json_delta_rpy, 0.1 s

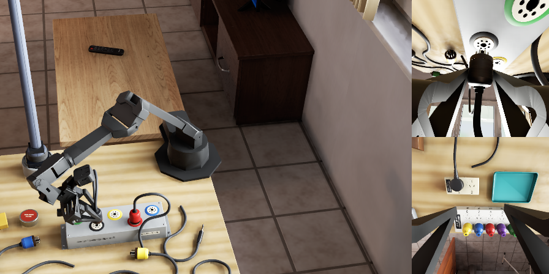R 396 -470 981, 0 0 -100, 1 100 0, 66. L 323 132 882, 7 72 -69, -100 8 -2, 31. Camera 1593 -9 2239, -72 25 -65, 29 96 5

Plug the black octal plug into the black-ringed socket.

{"left": {"position": {"x": -0.1, "y": 0.1, "z": -1.0}, "grip": 0.31}}
